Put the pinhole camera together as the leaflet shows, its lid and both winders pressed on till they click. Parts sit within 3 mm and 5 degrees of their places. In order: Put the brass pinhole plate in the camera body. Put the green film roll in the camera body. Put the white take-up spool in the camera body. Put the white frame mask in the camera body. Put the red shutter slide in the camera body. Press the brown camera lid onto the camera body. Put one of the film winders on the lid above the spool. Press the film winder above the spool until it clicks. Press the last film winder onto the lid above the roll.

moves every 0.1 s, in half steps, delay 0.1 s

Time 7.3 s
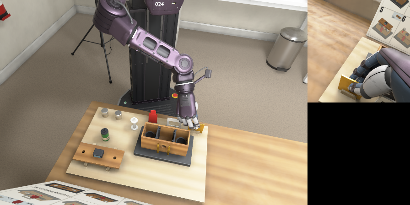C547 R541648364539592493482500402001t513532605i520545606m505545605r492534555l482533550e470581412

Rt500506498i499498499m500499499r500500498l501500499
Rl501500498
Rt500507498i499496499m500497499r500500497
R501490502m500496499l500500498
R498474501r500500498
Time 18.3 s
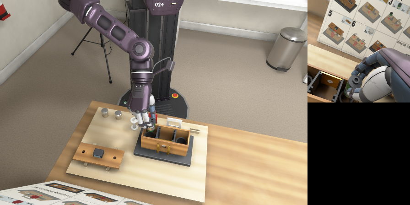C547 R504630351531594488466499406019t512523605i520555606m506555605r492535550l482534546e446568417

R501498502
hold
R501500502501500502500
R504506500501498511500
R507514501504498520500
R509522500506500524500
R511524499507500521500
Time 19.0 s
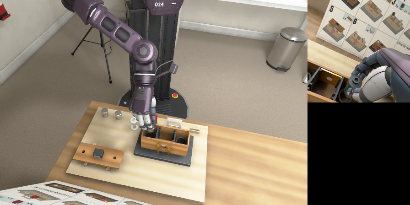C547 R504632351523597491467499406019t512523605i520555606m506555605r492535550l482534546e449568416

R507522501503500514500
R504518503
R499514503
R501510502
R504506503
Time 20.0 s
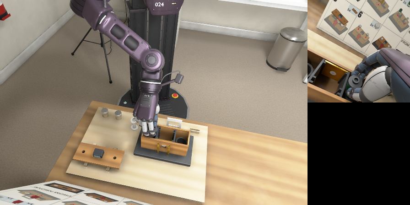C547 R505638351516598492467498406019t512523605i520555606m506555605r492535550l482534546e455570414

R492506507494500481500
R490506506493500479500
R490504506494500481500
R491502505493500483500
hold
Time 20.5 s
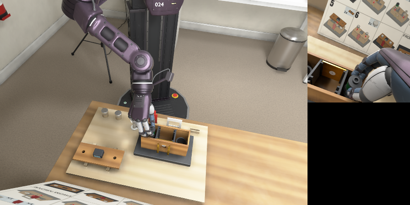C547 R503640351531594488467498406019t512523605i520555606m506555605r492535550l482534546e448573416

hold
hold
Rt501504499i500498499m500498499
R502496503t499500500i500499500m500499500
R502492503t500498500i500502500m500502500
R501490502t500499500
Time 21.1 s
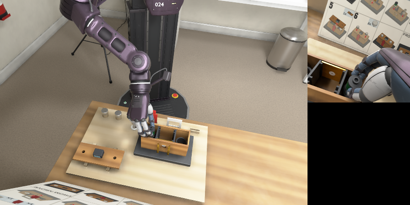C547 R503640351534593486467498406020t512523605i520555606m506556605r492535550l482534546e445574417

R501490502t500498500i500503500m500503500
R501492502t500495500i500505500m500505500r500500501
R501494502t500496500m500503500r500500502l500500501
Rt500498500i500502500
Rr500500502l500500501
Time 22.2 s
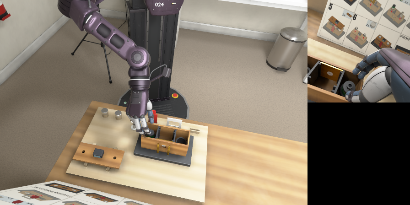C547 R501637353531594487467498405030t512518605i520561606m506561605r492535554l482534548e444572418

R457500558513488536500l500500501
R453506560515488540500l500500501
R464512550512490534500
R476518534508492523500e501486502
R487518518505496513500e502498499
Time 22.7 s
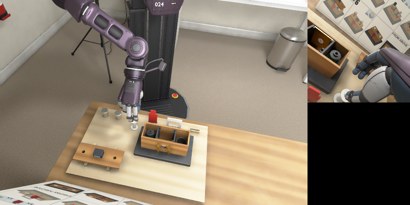C547 R491639366504600498477499403030t512518605i520561606m506561605r492534556l482533550e440567420

Re502498499
hold
hold
R502498503
R502500503
R501512502
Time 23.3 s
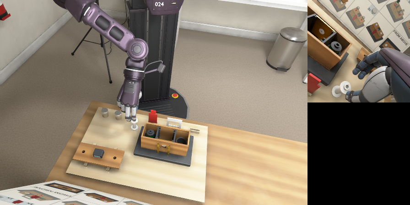C547 R490640367500600500478500403030t512518605i520561606m506561605r492534556l482533550e441566420

R501528502
R501540502
R501544502
R501540502
R501530502t501507500i500493500m500494500
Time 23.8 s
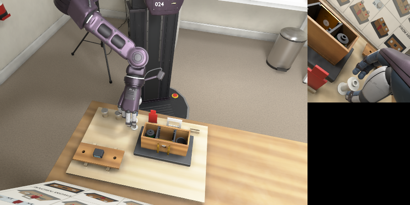C547 R490649367500600500478500403030t512518605i520561606m506561605r492534556l482533550e442570419

R501516502
R501506502t500507500i500493500m500494500
Rt500506499i500492499m500494499
Rt500506500i500493500m500494500
Rt500505500i500493500m500495500
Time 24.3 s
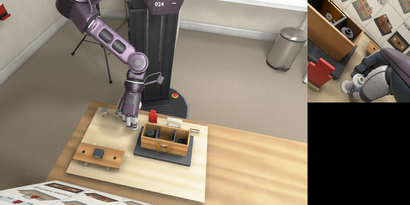C547 R490652367500600500478500403012t513527605i520550606m506552605r492534556l482533550e443573418

Rt500505500i500494500m499495500
Rt500500499i499499499m499494500
R501500502t501507498i498495498m500498499
Rt501510497i498494498r500500498l500500498
Rt501509498i499496499
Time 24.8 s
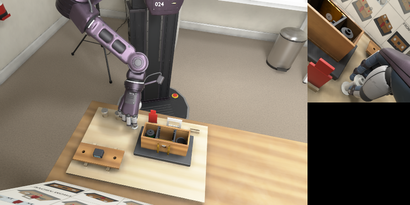C547 R490652367500600500478500403007t512528605i520547606m505548606r492534556l482533550e443573418

Rt501507498r500500497
Rl500500498
Rr500500498
R501488502r500501498
R503472501
R508448498
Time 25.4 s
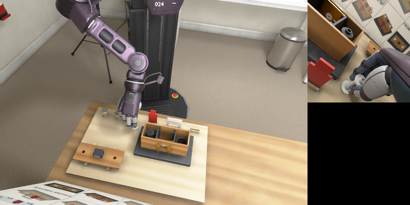C547 R489652367500600500478500403007t512529605i520547606m506549605r492534552l482533547e443573418

R516426496
R528406489499500498500m499498499l500501499
R541396479499502498500
R560414469500502496500
R584448458499504494500t500507498r499500499e574480477
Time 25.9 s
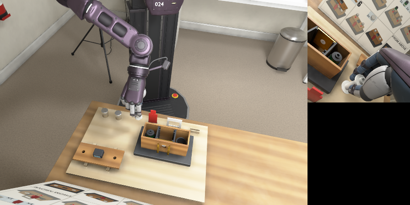C547 R494633364501600500477500403006t512529605i520547606m505548605r492535551l482534546e444564419

R602482448499504494500e596500472
R609500444497504495500m500498499e609514474
R603508447496502493500t501508498l500500499
R591510454496502493500m500497499r500501499
R568516467497502495500
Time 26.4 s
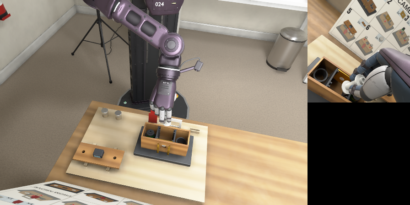C547 R517627352506600499474501403006t512529605i520547606m505548605r491534550l482534546e467564413

R539522480
R517522490
hold
R503504501
hold
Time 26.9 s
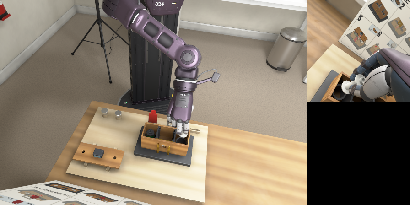C547 R527632346508600498474500404006t512529605i520547606m505548605r491535549l482534545e479570412

hold
R502510503494502501500
R501520506488502500500
R499528507489502492500
R496526505492500486500
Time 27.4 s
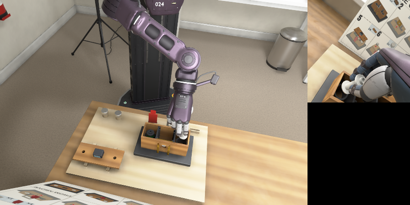C547 R527634346509599493473496404006t512529605i520547606m505548605r491535549l482534545e478571412

R497524504
R499520503
R502516503
R501510502
R499506503
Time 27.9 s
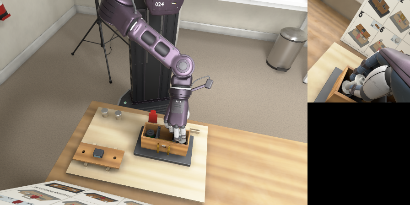C547 R527640347514599491473495404006t512529605i520547606m505548605r491535549l482534545e475574412

R497502504
R497502504
R499502503499500503500
R503502501503500510500
R507504501505500518500
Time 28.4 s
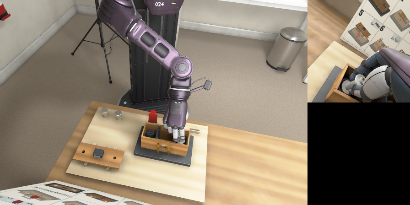C547 R526641347513599491473495404006t512529605i520547606m505548605r491535549l482534545e475574412

R512504500505500522500
R512504500505500522500
R512502500504500520500
R509502500503500519500
R507502501
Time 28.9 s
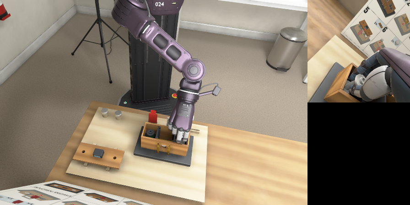C547 R528642346496600496474495404006t512529605i520547606m505548605r491535549l482534545e485576412

hold
Rt501505499m500498499
Rr500500501l501500501
hold
R501498502t500503499i500498499m500499499
R501496502t500501500i500501500m500500501r500500499l500500499
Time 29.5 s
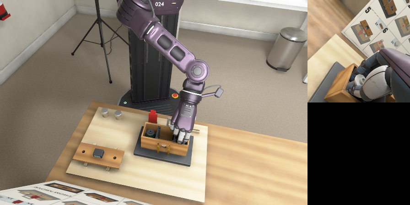C547 R528643346493600496474495404006t512528605i520547606m505548605r491535550l482534546e488577413

R501494502t500498500i500503500m500502500
R501492502t500496500i500504500m500505500
R501492502t500499500i500501500m500502500
R502492503t500497500i500503500m500504500
R502492503t500493500i500510500m500508500r500500502l500500501
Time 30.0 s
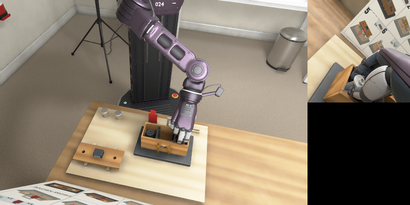C547 R528641346493600496474495404013t512525605i520550606m505551605r491535549l482534545e488576413

R501492502t501494500r500500503
R501494502r500500503
Rt501496500i500502500r500500503l500500501
Rt500496500i500501500l500500501
Rt500495500l500500501
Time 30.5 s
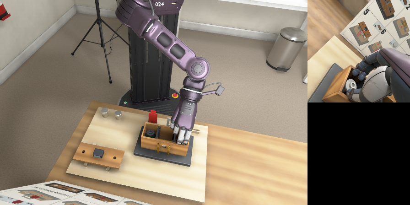C547 R528640346493600496474495404025t513522604i520559606m505559605r492535553l482534546e488576413

Rr500500501l500500501
R500496504t500502500i500494500m500495500r500499502l501499503
R498484513500500496500t500503500l501499503
R492472523499498489500m500495500
R476474548496494472500t500501500m500499500
R462486571495492457500t500501500m501498500
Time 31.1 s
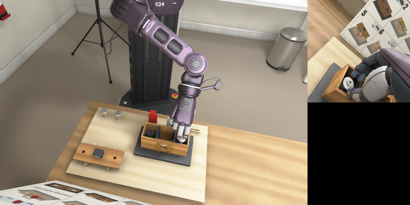C547 R527637349498600495474495403017t513524604i520553606m505554605r492534556l482533550e484573412

R456494589496490447500t500502499i500498499
R458496590496490447500t500502500i500499500
R472502573497490458500t500502500i500498500
R486510549498494471500t500504499i499498499m499498499r500500497l500500498
R497510524498496485500t500500501i500501500m499500500r500499500l500500501
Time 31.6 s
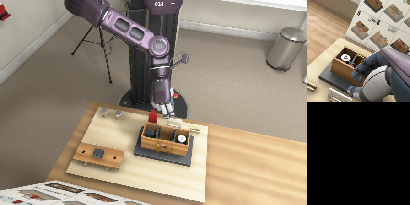C547 R519636367536593492481499402013t513526604i520551605m506553605r492534555l482533550e451570415

Rr500500501l500500501
R501502502502500499500
Rt500499500
hold
hold
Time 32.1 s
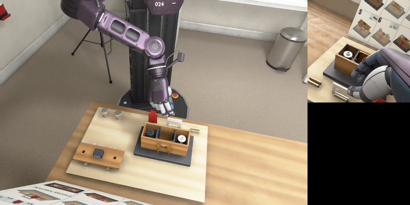C547 R519637369540591493482500402014t513526605i520553605m505552605r492534556l482533550e447572417

hold
R505510502
R511524499
R517538497
R521542497498502501500
R518536499
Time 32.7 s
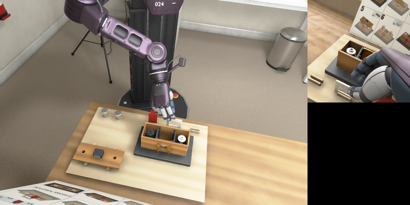C547 R521643368540591493482500402014t513526604i520553605m505552605r492534556l482533550e449575416

R511526499t500505500i500495500m501495500e518514495
R503514501
R501506502t500505500i500494500m500495500
Rt500505500i500494500m500495500
Rt500504500i500494500m500495500
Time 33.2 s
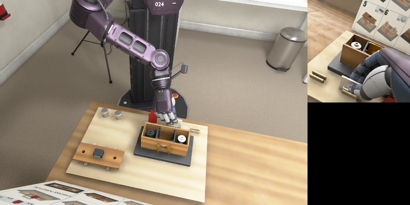C547 R523648368540591492481500402004t513531605i520547606m505547605r492534556l482533550e453578415

Rt500505500m500495500
Rt500504499i499498499m500499499r500500499l500500499
Rt501506497i499498498m499499498r500500497l500500498
hold
Rl501500498
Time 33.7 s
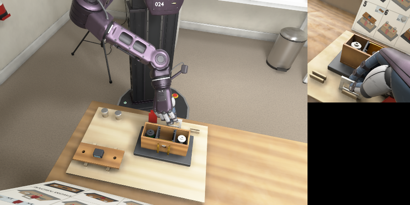C547 R523648368540591492481500402000t513532605i520545605m505545605r492534554l482533549e453578415

R500488500r500500498l501500498
R498468497
R494440485501500502500
R486416467501500506500t500504499r500501498l500501499
R481404449501500511500
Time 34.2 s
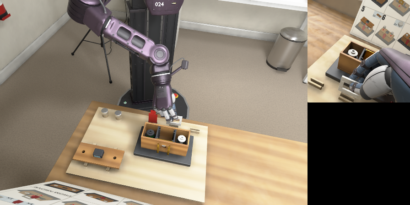C547 R522640366539592492481500402000t513533604i520545605m505545605r492534552l482533547e452575415

R477406437502500512500
R479436445502502512500
R486480462500502509500
R492512482
R498514492499500503500
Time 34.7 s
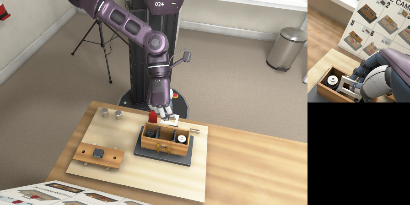C547 R517626353531595494480500402000t512532604i520545605m505545605r492535550l482534546e453564415

R499506498
R501500502
hold
hold
R502500503498502501500
R500506504494506501500
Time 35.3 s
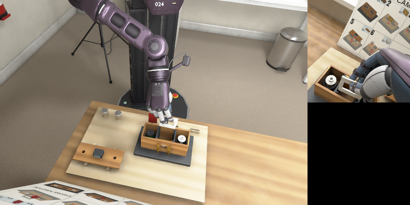C547 R517628353530595493480499402000t512532604i520545605m505545605r492535550l482534546e454565415

R501510506494508501500
R502508503
R504506503
R501506502
R504504503
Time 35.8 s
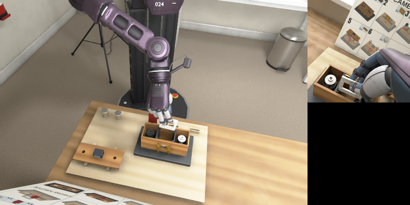C547 R517630353529595489476497403000t512532604i520545605m505545605r492535550l482534546e455567415

R505502502
R507500501
R505502502
R501504502498500497500e498498501
R497508504498500492500
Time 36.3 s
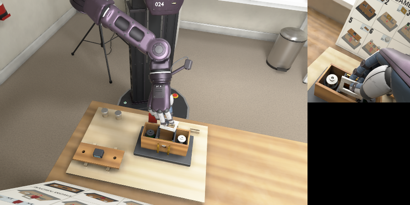C547 R517631353530595489476496403000t512532604i520545605m505545605r492535550l482534546e456567414

R495508503498500488500
R496508505499500489500
hold
hold
R501498502
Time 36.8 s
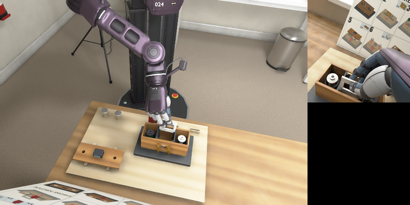C547 R516632353536593488476497403000t512532604i520545605m505545605r492535550l482534546e453569415

hold
hold
hold
R499504503500500496500
R498512501501500493500
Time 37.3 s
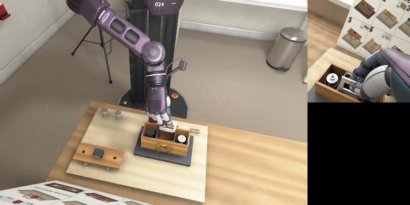C547 R516632353536593488476497403000t512532604i520545605m505545605r492535550l482534546e453569415

R497518502501500490500
R497518502501500490500
R499520503
R501524502t501504499
R501518502t500501500i500499500m500499500
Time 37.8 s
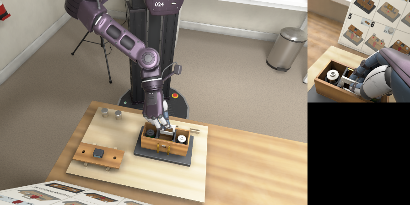C547 R516637353542590489476500403000t512532604i520545605m505545605r492535550l482534546e450572415

R501510502t500499500i500501500m500501500
Rt500497500i500503500m500503500
Rt500495500i500505500m500505500
hold
hold
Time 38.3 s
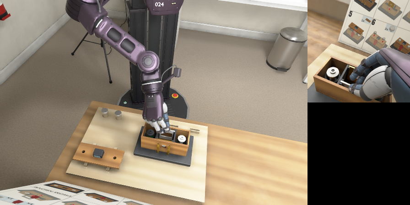C547 R516639353542590489476499403006t513530604i520548605m505549605r492535550l482534546e451574415

Rt499497500
R498494508499500498500t499497500i500501500m500501500
R491482517499498498500t499497500
R474474535501498497500t500499500i500502500m500501500r500500501l500500501
R452472558500496496500m500501500r500500502
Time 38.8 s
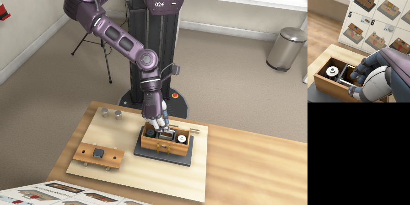C547 R514637354543590489476499403013t512526604i520551605m505551605r492535550l482534546e449573416

R438474573499494494500
R435474577499492494500r500500502l500500501
R449482565500494496500l500500501e428490547
R468496550501496497500r500500502l500500501
R486504528l500500501
